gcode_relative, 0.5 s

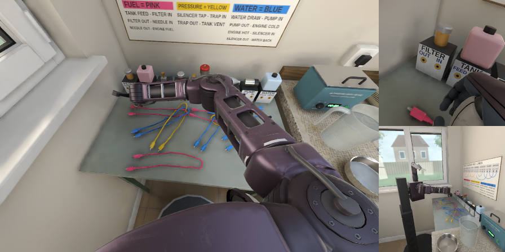R 628 77 43, 14 39 -91, 93 -36 -1, 3, tips 14 28 90, 15 51 91, 5 37 62, -9 34 56, -18 33 50. Base. Head -18 56. Camera 119 -23 528, 53 -17 -83, -31 -95 0

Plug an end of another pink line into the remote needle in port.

G91 G1 X6.0 Y3.4 Z-1.9 A0.0 B-0.1 C-1.3 S3.1
